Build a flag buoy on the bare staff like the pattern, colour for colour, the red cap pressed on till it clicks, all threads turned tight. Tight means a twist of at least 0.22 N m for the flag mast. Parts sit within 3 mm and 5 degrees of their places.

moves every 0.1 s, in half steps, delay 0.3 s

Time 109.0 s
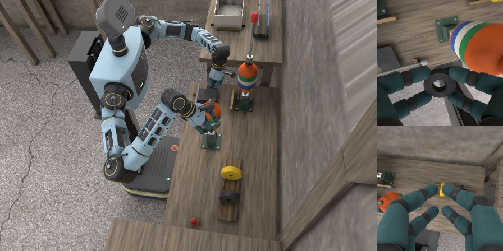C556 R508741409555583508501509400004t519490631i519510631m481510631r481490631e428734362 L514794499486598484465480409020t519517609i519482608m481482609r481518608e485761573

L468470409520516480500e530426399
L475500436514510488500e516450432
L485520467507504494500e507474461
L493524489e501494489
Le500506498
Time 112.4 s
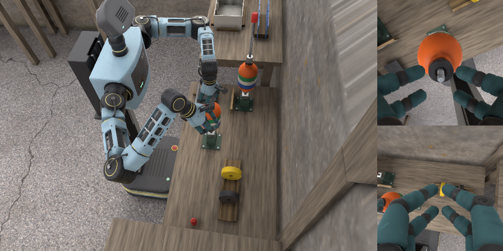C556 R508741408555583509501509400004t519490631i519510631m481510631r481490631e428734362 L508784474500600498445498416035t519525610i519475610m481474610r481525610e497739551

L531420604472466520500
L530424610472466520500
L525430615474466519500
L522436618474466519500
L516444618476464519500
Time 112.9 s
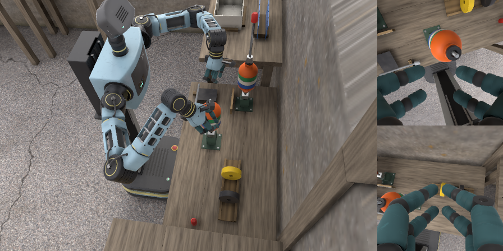C556 R508741409555583509501509400004t519490631i519510631m481510631r481490631e428734361 L514762491491597476466475410035t519525610i519475610m481474610r481525610e492736573

L509452615476464519500
L502460605478464518500
L499468591480466518500
L497474571485474512500
L497480552492484508500
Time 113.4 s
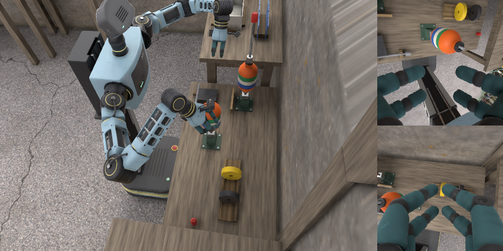C556 R508741409555583509501509400004t519490631i519510631m481510631r481490631e428734361 L518750513488589457491456411035t519525610i519475610m481474610r481525610e481735590

L498486532
L498494515499498502500
hold
hold
hold
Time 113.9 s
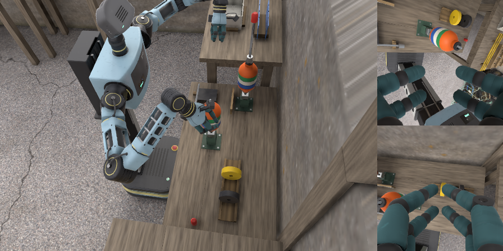C556 R508741409555583509501509400004t519490631i519510631m481510631r481490631e428734362 L518745528489583445511446416035t519525610i519475610m481474610r481525610e471735600

hold
L498498499
L497500497
hold
hold
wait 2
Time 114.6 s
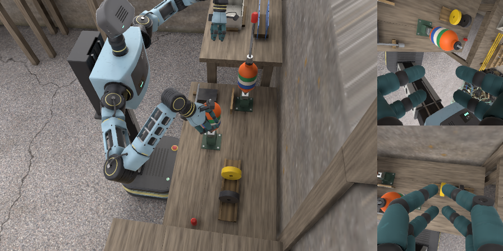C556 R508741409555583508501509400004t519490631i519510631m481510631r481490631e428734362 L518744528489583445511446416035t519525610i519475610m481474610r481525610e470735600

L498498500t500505507i500495507m500495507r500505507
Lt500517517i500482517m500483517r500518517
Lt500530520i500468520m500469520r500532520
Lt500533514i500469515m500469515r500531515
Lt500521505i500474506m500475506r500525506
Lt500511500i500486501m500486501
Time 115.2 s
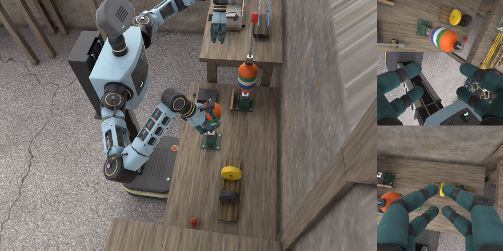C556 R508741409555583508501509400004t519490631i519510631m481510631r481490631e428734362 L518744528489583445511446416055t519536622i519465621m481465621r481535621e471735600

hold
hold
L492512500502496501500t500495500i500506500m500506500r500493500
L484526500505492505500t500487500i500512500m500512500r500487500
L475546498511486512500i500512500m500512500r500487500
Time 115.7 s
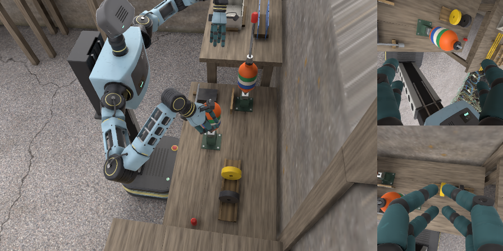C556 R508741409555583508501509400004t519490631i519510631m481510631r481490631e428734362 L518744528489583445511446416112t519565631i519434631m481434631r481565631e471735600

L467562498517478518500t500488500i500511500m500511500r500488500
L458582498521472519500t500488500i500511500m500511500r500488500
L452596500523468519500t500488500i500511500m500511500r500488500
L449610501523466517500t500488500i500511500m500511500r500488500
L447618503522464515500t500488500i500511500m500511500r500488500
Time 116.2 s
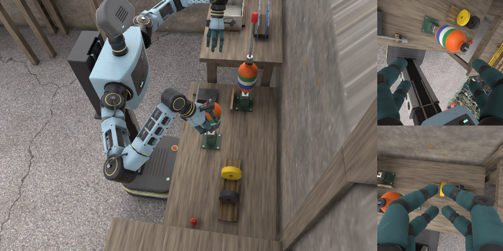C556 R508741409555583508501509400004t519490631i519510631m481510631r481490631e428734362 L514753528488586450523454414086t519550631i519448631m481448631r481551631e468736601

L450624507521464511500t500488500i500511500m500511500r500488500
L451626509521466509500t500488500i500511500m500511500r500488500
L453626510520466507500t500489500i500511500m500512500r500488500
L455628511520466505500t500495500i500512500m500512500r500495500
L458628513517466502500t500496500i500506500m500506500r500495500
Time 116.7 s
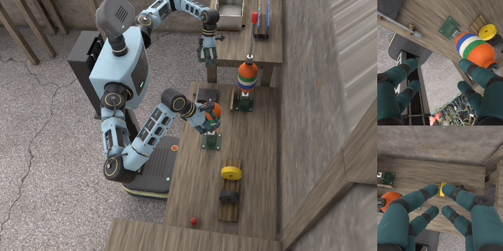C556 R508741409555583509501509400004t519490631i519510631m481510631r481490631e428734362 L504778528489592462550472418052t519531631i519464632m481464632r481533631e460738606

L458628515516466500500i500506500m500506500r500496500
L458628515516466500500t500496499i500505498m500505498r500494499
L461628516516466498500t500491497i500514496m500514496r500486496
L463628518516464498500t500501500i500502500m500501500r500499500e504528493
L466628519516462496500t500503501
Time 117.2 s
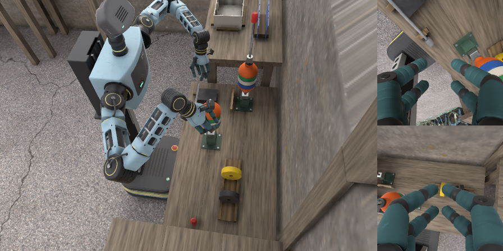C556 R508741409555583509501509400004t519490631i519510631m481510631r481490631e428734362 L495806531494596472570484430031t519522631i519475632m481476632r481524631e455740608

L468628519515460494500
L468626519515458492500
L471620518515456492500m500499500
L475612517514456490500i500499500
L479602516514458490500
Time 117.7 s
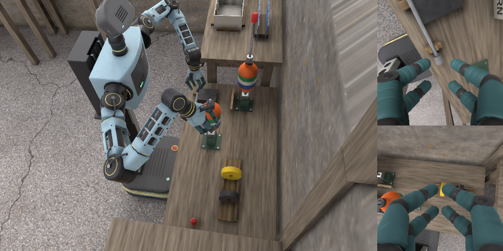C556 R508741409555583509501509400004t519490631i519510631m481510631r481490631e428734362 L488835535502599483587490451027t519522631i519479631m481479631r481521631e455747607

L483590513512460489500
L486572510510468491500
L492552508506478492500
L495530505
hold
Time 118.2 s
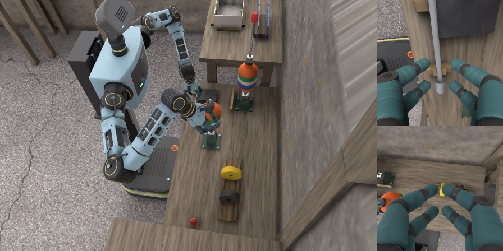C556 R508741409555583508501509400004t519490631i519510631m481510631r481490631e428734362 L483858539512599495597487479028t519522631i519478631m481478631r481522631e456760602

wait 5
L500498500
hold
hold
L504518499
L506536499
L508550498
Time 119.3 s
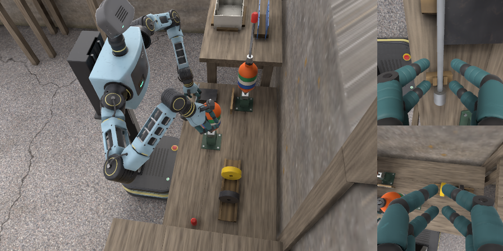C556 R508741409555583509501509400004t519490631i519510631m481510631r481490631e428734362 L483863539514599498598485486028t519522631i519478631m481478631r481522631e455764600

L506548499
L504544499
L504536499
L502524501
hold
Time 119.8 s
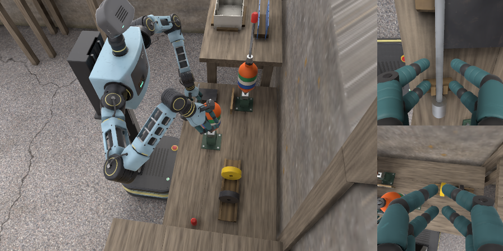C556 R508741409555583509501509400004t519490631i519510631m481510631r481490631e428734362 L484871539514599498598486486028t519522631i519478631m481478631r481522631e456768597

hold
Lt500495500i500506500m500505500r500495500
hold
Lt500495500m500505500r500495500
Lt500495500i500506500m500505500r500495500
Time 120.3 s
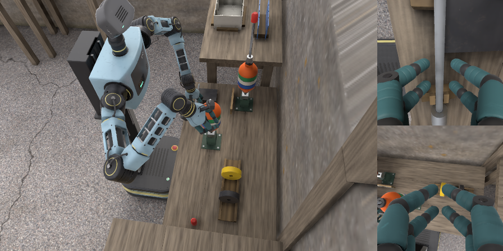C556 R508741409555583509501509400004t519490631i519510631m481510631r481490631e428734362 L485875539514599498598485485028t519522631i519478631m481478631r481522631e456771594

Lt500495500i500506500m500505500r500495500
Lt500495500i500506500m500505500r500495500
Lt500495500i500506500m500505500r500495500
Lt500499500i500501500m500505500r500495500
Lt500497499i500505498m500504499r500496499
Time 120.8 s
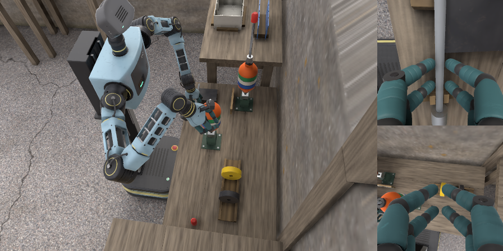C556 R508741409555583509501509400004t519490631i519510631m481510631r481490631e428734362 L485875539514599498598485486011t519514631i519487631m481486631r481514631e456771594

Lt500492496i500514494m500511495r500488495
Lt500487493i500521489m500519490r500481490
Lt500486493i500522488m500520489r500479489
L498496500
L498488500i500521489m500519490e507492502
L500478500
L500460500
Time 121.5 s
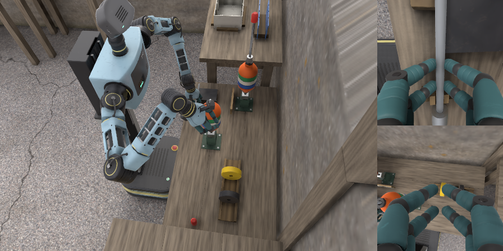C556 R508741409555583509501509400004t519490631i519510631m481510631r481490631e428734362 L485875539514599498598485486006t519511630i519489631m481489631r481511631e456771594

L498448499
L498442500
L498446500
L498464500
L500482500
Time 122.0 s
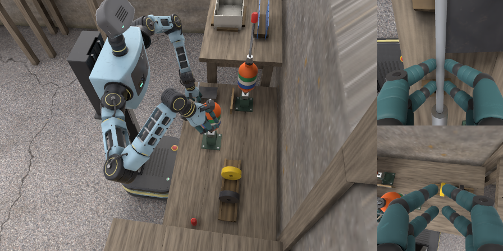C556 R508741409555583509501509400004t519490631i519510631m481510631r481490631e428734362 L485870539515599498598485486006t519511630i519489631m481489630r481511631e457768597

hold
hold
hold
L503486495498504499500
L509470487495508497500
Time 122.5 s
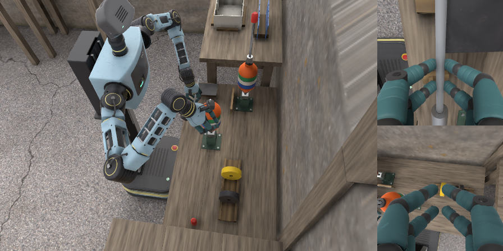C556 R508741409555583509501509400004t519490631i519510631m481510631r481490631e428734362 L485863539514599498598485485006t519511630i519489631m481489630r481511631e456764599

L521446476490516494500
L531430467485524489500
L537416460480532487500
L541410457479536483500
L541404452480538480500
